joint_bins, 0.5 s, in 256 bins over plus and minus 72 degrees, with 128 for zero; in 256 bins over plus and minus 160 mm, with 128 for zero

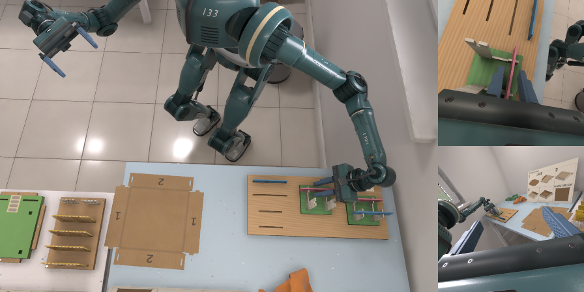R joints 38 29 -1 103 -68 84 -30, 456 -144 1114, 7 99 -7, 98 -8 -17, 110. L joints -43 50 62 79 -80 97 -91, 215 598 825, 39 -49 -78, -78 -63 1, 26. Torso joints 337. Base. Camera 650 540 1874, -30 -25 -92, -65 76 0

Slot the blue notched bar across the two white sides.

128 128 128 128 128 128 128 255 124 128 136 144 131 131 143 60 128 128 128 128
